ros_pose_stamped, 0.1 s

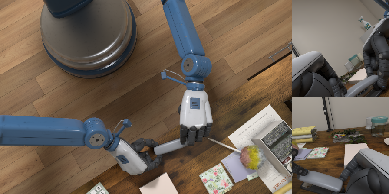R 865 -48 27, 16 64 -76, 97 -23 0, 10, tips 22 45 176, 22 88 178, 10 64 89, -15 61 80, -31 59 73. L 884 58 74, 57 -40 -72, -59 42 -70, 0, tips 30 -62 114, 25 -66 176, 8 -62 105, -14 -57 94, -31 -55 85. Camera 818 -57 1138, -14 8 -99, 53 85 -1
right_pose: {position: {x: 0.8647, y: -0.0479, z: 0.0266}, orientation: {x: -0.736, y: -0.580, z: -0.276, w: 0.215}}
right_gripper: {position: 0.0099}
right_thumb: {thumb_x: 0.0217, thumb_y: 0.0446, thumb_z: 0.1764}
right_index: {index_x: 0.0217, index_y: 0.0881, index_z: 0.1782}
right_middle: {middle_x: 0.0095, middle_y: 0.0636, middle_z: 0.0893}
right_ring: {ring_x: -0.0147, ring_y: 0.0611, ring_z: 0.0801}
right_little: {little_x: -0.0313, little_y: 0.0592, little_z: 0.0725}
left_pose: {position: {x: 0.8842, y: 0.0579, z: 0.0742}, orientation: {x: -0.425, y: 0.824, z: -0.334, w: 0.172}}
left_gripper: {position: 0.0000}
left_thumb: {thumb_x: 0.0300, thumb_y: -0.0622, thumb_z: 0.1140}
left_index: {index_x: 0.0251, index_y: -0.0661, index_z: 0.1763}
left_middle: {middle_x: 0.0084, middle_y: -0.0620, middle_z: 0.1053}
left_ring: {ring_x: -0.0140, ring_y: -0.0574, ring_z: 0.0936}
left_little: {little_x: -0.0315, little_y: -0.0548, little_z: 0.0848}

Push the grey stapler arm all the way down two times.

right_pose: {position: {x: 0.8648, y: -0.0476, z: 0.0263}, orientation: {x: -0.736, y: -0.580, z: -0.276, w: 0.215}}
right_gripper: {position: 0.0000}
right_thumb: {thumb_x: 0.0238, thumb_y: 0.0628, thumb_z: 0.1708}
right_index: {index_x: 0.0245, index_y: 0.0698, index_z: 0.1725}
right_middle: {middle_x: 0.0095, middle_y: 0.0636, middle_z: 0.0892}
right_ring: {ring_x: -0.0150, ring_y: 0.0615, ring_z: 0.0800}
right_little: {little_x: -0.0307, little_y: 0.0592, little_z: 0.0724}
left_pose: {position: {x: 0.8838, y: 0.0575, z: 0.0578}, orientation: {x: -0.425, y: 0.823, z: -0.334, w: 0.172}}
left_thumb: {thumb_x: 0.0308, thumb_y: -0.0628, thumb_z: 0.1138}
left_index: {index_x: 0.0241, index_y: -0.0684, index_z: 0.1770}
left_middle: {middle_x: 0.0084, middle_y: -0.0620, middle_z: 0.1052}
left_ring: {ring_x: -0.0140, ring_y: -0.0574, ring_z: 0.0935}
left_little: {little_x: -0.0316, little_y: -0.0547, little_z: 0.0843}
